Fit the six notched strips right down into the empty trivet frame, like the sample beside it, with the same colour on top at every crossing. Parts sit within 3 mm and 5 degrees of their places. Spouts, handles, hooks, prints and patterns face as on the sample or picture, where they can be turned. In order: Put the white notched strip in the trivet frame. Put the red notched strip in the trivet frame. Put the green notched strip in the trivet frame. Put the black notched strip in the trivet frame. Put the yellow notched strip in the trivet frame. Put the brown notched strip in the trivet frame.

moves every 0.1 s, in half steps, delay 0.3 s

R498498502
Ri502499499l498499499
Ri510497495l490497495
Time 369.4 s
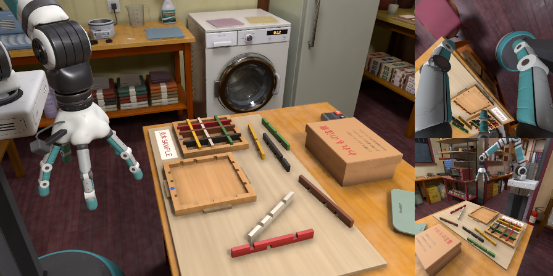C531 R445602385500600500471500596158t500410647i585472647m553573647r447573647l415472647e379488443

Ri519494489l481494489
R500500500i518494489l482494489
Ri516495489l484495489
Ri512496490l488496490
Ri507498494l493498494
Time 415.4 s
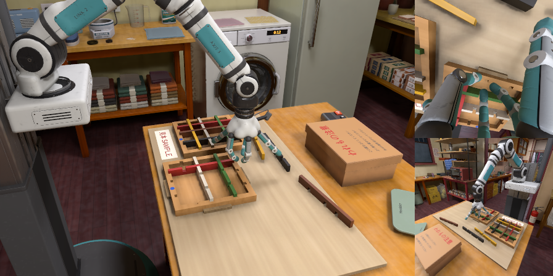C531 R529658486499600501474500404024t500480647i612463630m511516646r488517646l390464632e458520482

R547500547505408497500
R547498547505406497500
R547498547505406497500
R547498547505406495500
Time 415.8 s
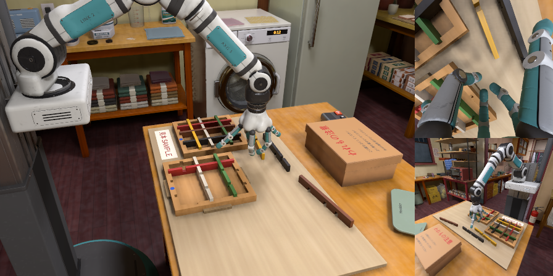C531 R540658498499600503550503413024t500480647i611464631m511516646r488517646l389464631e463529488

R545498548505408495500
R545498546505410495500
R542498542503416494500
R535500534503428496500
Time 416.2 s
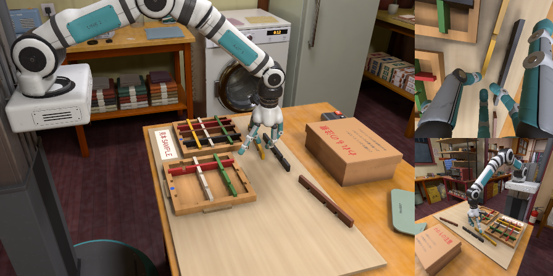C531 R550658507499600506591504458024t500480647i611464631m511516646r488517646l389464631e466536491

R524504524503448496500
R514510515503468496500
R505518505502486498500
R500524500500496500500
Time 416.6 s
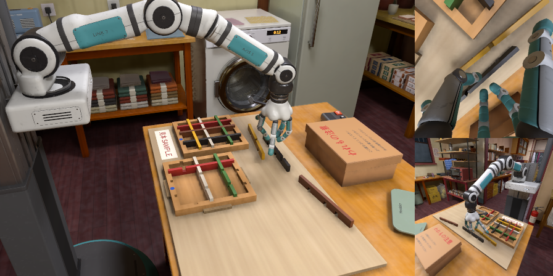C531 R559658516497600507598501518024t500480647i611464631m511516646r488517646l389464631e470550495

R498518500
R498510500
hold
hold
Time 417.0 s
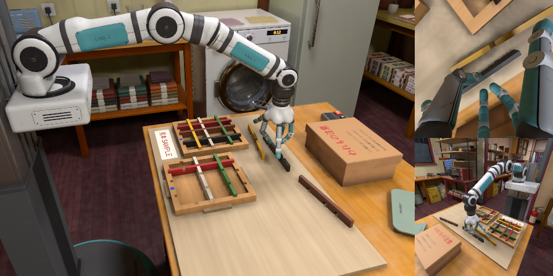C531 R560663517497600507597501524024t500480647i611464631m511516646r488517646l389464631e471555496

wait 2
R498504498500498500500
R498510498
R498518498
R498520498t500502500m499499500r501499500l498500498
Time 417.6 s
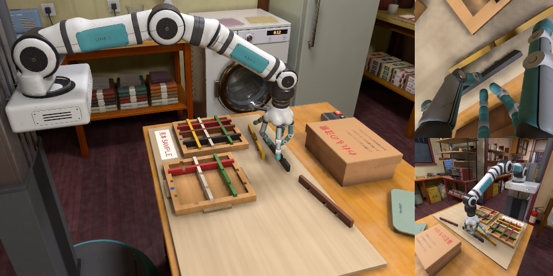C531 R560663517498600507597501524024t500480647i611464631m511516646r488517646l389464631e471555496

R498516498t500505500m497496500r503497500
R498510500t500505500
Rt500505500m497496500r503496500l498499498
Rt500505500m497496500r503496500
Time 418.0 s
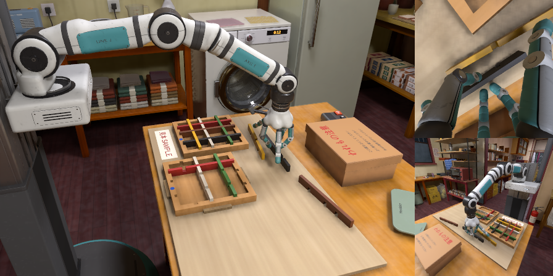C531 R560667517497600507597501525024t500480647i611464631m511516646r488516646l389464631e471559496

Rt500505500m497496500r503496500
Rt500506500m497495500r503496500
Rt500500499m500499499r502497500
Rt500511493i500500499m494491494r505492495l500500499
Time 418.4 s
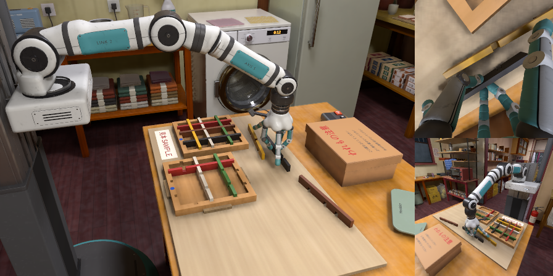C531 R560669517497600507597501525013t500486647i611464631m508512647r491513647l389464631e471560496

Rt500522485i497501502m489484487r511485488l503501502
Rt500529479i495502505m485479482r514480482l506502505
R498496498i494502505l506502505
R498490498i495501503m486479483l504501503
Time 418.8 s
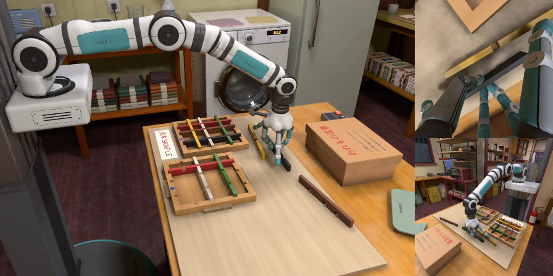C531 R560669517497600507597501525009t500488647i610464632m507510647r493510647l390464632e471560496

R496482497i496501503l502501502
R496466497i496501503l501501501
R495450495500502498500i494502504
R488444486500510498500i497501502l501500500
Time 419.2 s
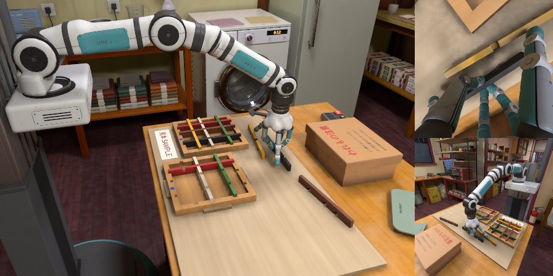C531 R560668517497600507597501525007t500489646i603467637m506510646r494510646l398467639e471559496

R476452474500518500500
R459472455500532500500i499500500r512480484
R444488436498544498500i498501501l504501502
R432496424498554498500m487479483l506502503
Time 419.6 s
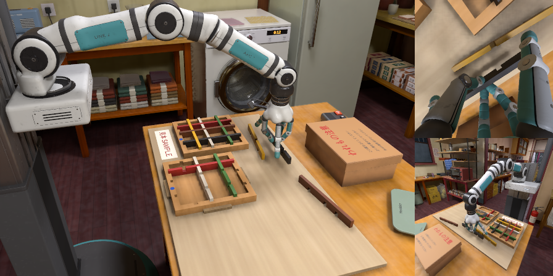C531 R559659516499600507598500522007t500489646i597468641m506510646r494510646l400468640e470550495

R427496419498560498500i496501502l506502504
R423498414500562500500l505502503
R423498414500562500500l504502502
R423498414500562500500i497501501l502501501
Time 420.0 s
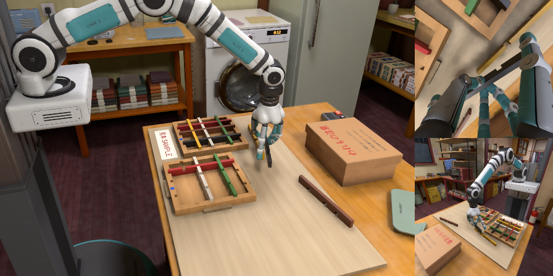C531 R548656503502600507600498492006t500489646i596469642m506510646r494510646l404469642e465533490

R425498416500560500500
R425498416500560500500i497501501l502500500
R427498419500560502500
R432498424502554502500
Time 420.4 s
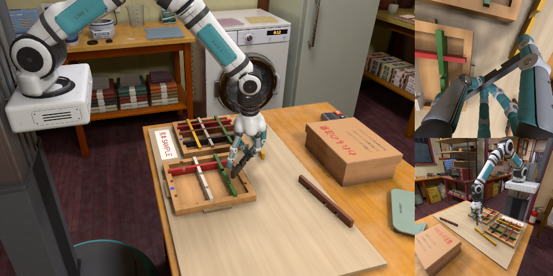C531 R532656485506600505585497447006t500489646i593470644m506510646r494510646l409471645e458519481

R439498431502548502500
R449498443502542500500
R459500455502534500500
R471500469500522500500
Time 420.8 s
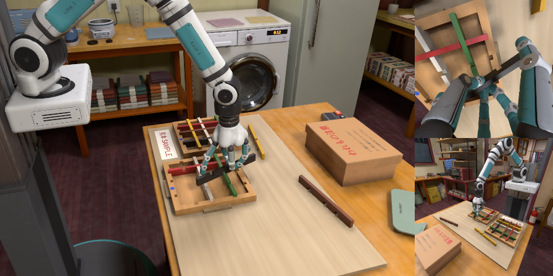C531 R517656468507600503555499416006t500489646i590470644m506510646r494510646l411471645e451512473

R479500478500514502500
R488502488500508502500
R495506495500504500500
R498510500
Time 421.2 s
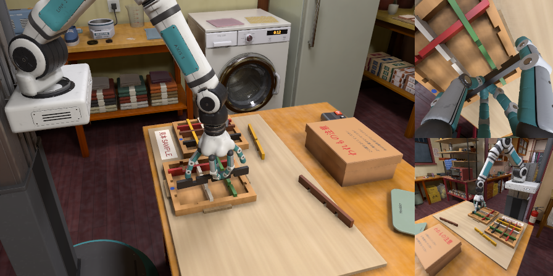C531 R508656457508600502531500405006t500489646i590471644m506510646r494510646l411471645e447509467

R498510500
R498508500
Ri499501501m488478483r512479483
R498500500
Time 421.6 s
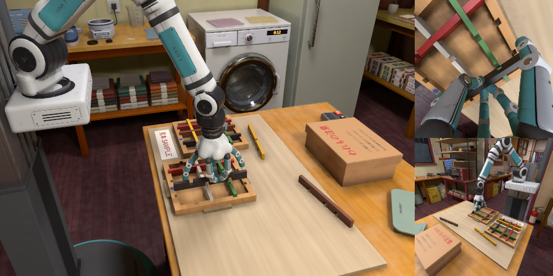C531 R507658456507600502528500404006t500489646i590471644m506510646r494510646l411471645e448510466

hold
hold
hold
hold
R498498502
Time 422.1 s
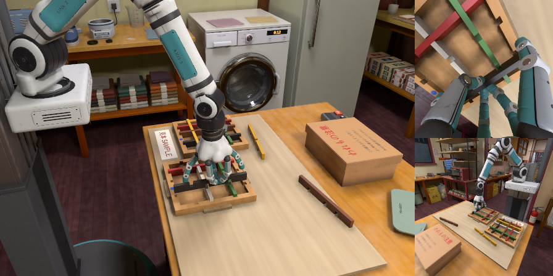C531 R507659456507600502528500404006t500489646i589471645m506510646r494510646l411471645e449510466

R497502504500502498500
R497504504
R498508502
R498510500
R498510500
R498508502
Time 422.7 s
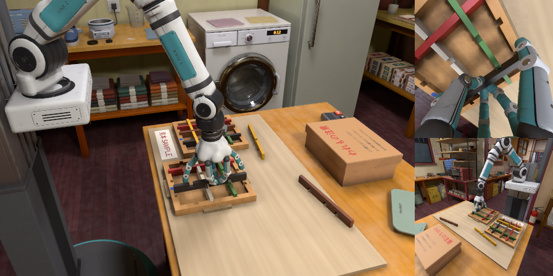C531 R507660456508600502527500404006t500489646i589471645m506510646r494510646l411471645e449511466

R498506502
R498504500
R498502498
R499502496
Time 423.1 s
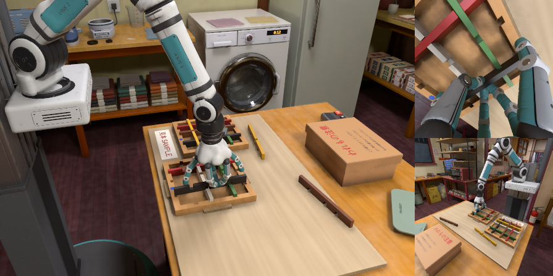C531 R507662457508600502527500404006t500489646i589471645m506510646r494510646l411471645e450512466

R498502498
R498504500t501527480m489478484r511479484
R498506502
R498508502
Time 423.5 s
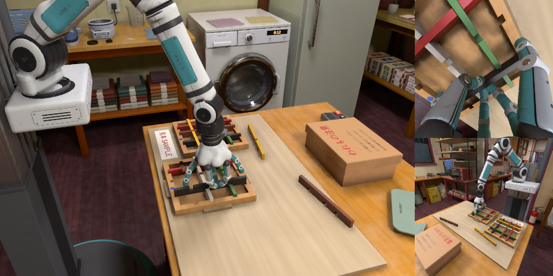C531 R507663456508600502527500404006t500489646i589471645m506510646r494510646l411471645e451513466

R498510500
R498510500
R496510499
R496508499
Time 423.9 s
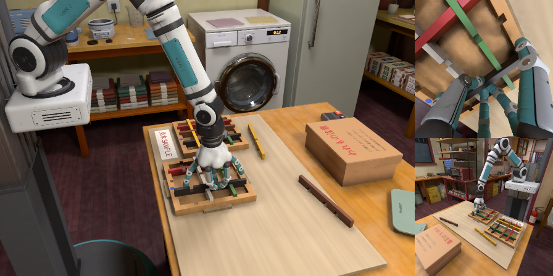C531 R507665456508600502527500404006t500489646i589471645m507510646r494510646l411471645e452514466

hold
hold
R498498500t501520487m492484489r508484489
R498496500502500500500t500506497m498495497r502495497
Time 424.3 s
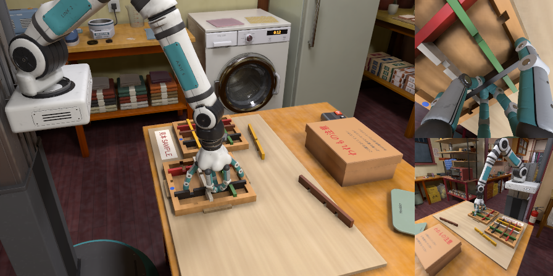C531 R507667456508600502527500404006t500489646i589471645m506510646r494510646l411471645e453515465

Rt500499500m500501500r500501500
hold
Rt500500499m500500499r500500499
Rt500500499m501500499r499500499
Rt500497499i503499499m502502499r498502499l497499499
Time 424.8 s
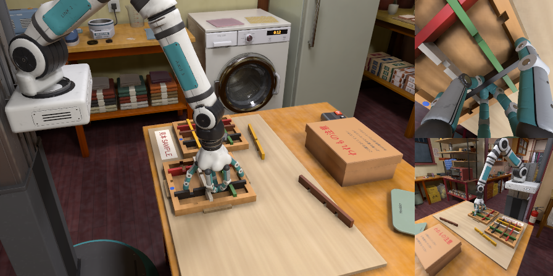C531 R506667456508600503527501404010t500487647i589471645m507511647r493511647l411471645e453515465

Rt500494499i511496494m504504500r496505500l490497495
Ri513496492m504505500r495505500l484495491
Ri513496492m502503501r497503501l484495490
Rt500499501i512496491l486496490
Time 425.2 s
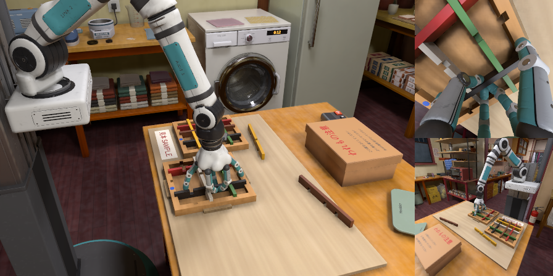C531 R506667456508600503527501404012t500486647i590471645m508512646r492512646l411471645e453515465

R498494500i511496491r498501502l491497493
R500486502t500499501i505498495m501500500r497502502l494498495
R503468509500496500500t500499500i506498495r498501501l497499497
R509456520500490500500
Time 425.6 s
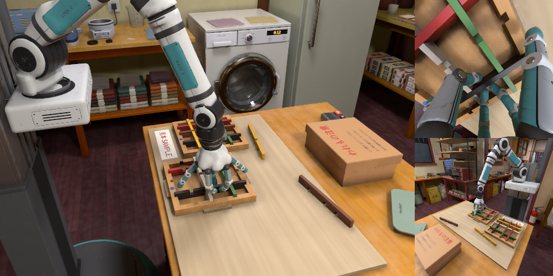C531 R506666456508600503527501404022t500481646i607466635m511516647r490516646l392465633e452515465

R518462540500478500500r500500499l499500499
R528474562500468502500l497499497
R539486584500456502500i503499497
R546494597500448502500
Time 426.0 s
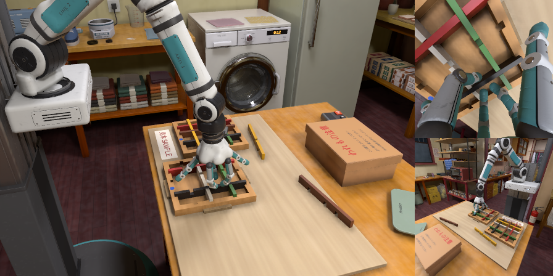C531 R508661458508600503530501405025t500480647i609465633m512516647r487517647l389464631e450511467

R549498604500446502500
R551498604500444502500
R549500604500444502500
R549498604500444502500
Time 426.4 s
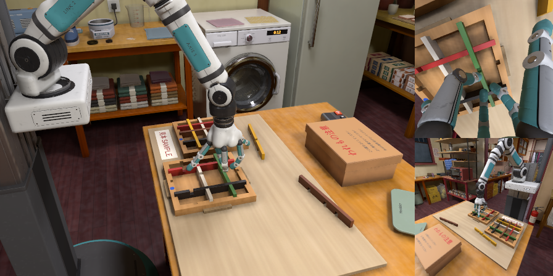C531 R516657475505600505558501419025t500480647i611464631m512516647r488516646l389464631e452513476

R549498606498444500500
R549498604498444500500
R549498604500444500500
R550498602500446498500
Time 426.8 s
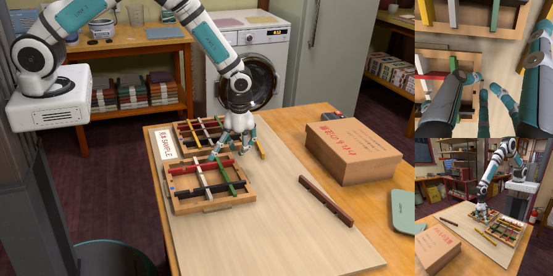C531 R527657498501600505586502449025t500480647i611464631m512516647r488517646l389464630e457520488

R543498593500452498500
R536500577498458498500
R525504553500470498500
R517510533500482498500
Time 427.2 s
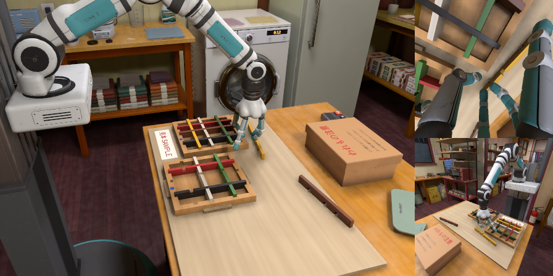C531 R539657523499600503600501493025t500480647i611464631m512516647r488517646l389464630e462532502

R508518515500492498500
R501524504
R498518498502500500500
R499510496
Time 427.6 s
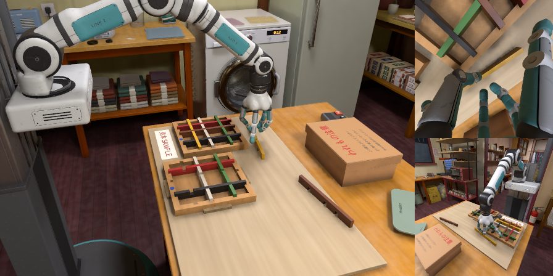C531 R544659534499600502599500513025t500480647i611464631m512516647r488517646l389464630e464540507

hold
hold
hold
hold
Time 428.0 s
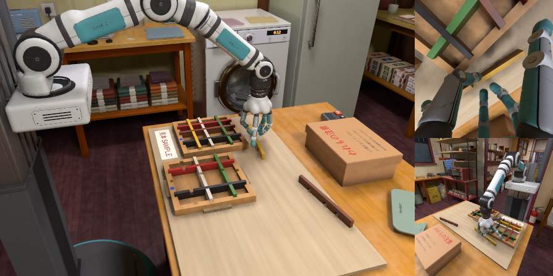C531 R544663535499600503599501514025t500480647i611464631m512516647r488517646l389464630e465542507

hold
R499498496
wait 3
R498504500
R498510500
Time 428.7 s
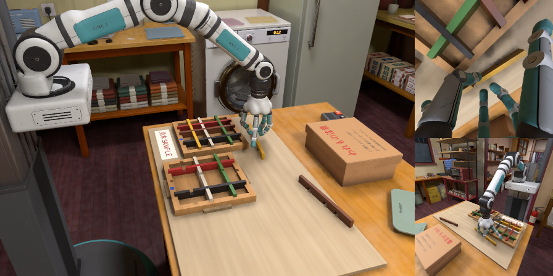C531 R544663534499600503599500514025t500480647i611464631m512516647r488517646l389464630e465542506

R498516498
R498520498t500502500m499499500r501499500l499500499
R498516498t500505500m497496500r503497500
R498508498t500505500
R498504498t500505500m496496500r503496500l498499498
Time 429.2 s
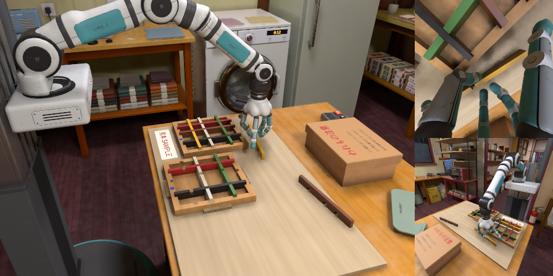C531 R544665534499600503599501514025t500480647i611464631m512516647r488517646l389464630e465543507

Rt500505500m496495500r503496500
R498498498t500505500r503496500
Rm496495499r503496500
Rt500500499m500499499r503495500
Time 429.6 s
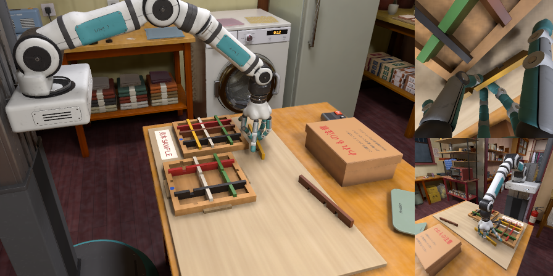C531 R544668534499600503599500514015t500485647i611464631m509512647r490513647l389464631e466546507

Rt500507496i501500499m496493496r503495497
Rt500518489i499500501m490486490r508488491l502501502
Rt500528481i496501504m485480484r513482484l505502504
R498496498t500529479i494502505m485479482r514481483l507502506
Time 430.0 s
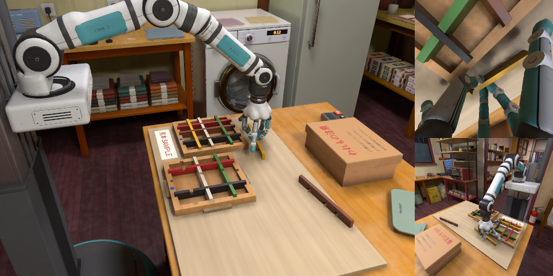C531 R544668534499600503599500514010t500486648i611464631m508510648r493510648l388464630e466545507

R498492498i493502506m486478482l507502505
R498482498t500527480i494502505r513480483l506502505
R498464498i494502505l506502505
R497450495500504500500i496501503l506502504
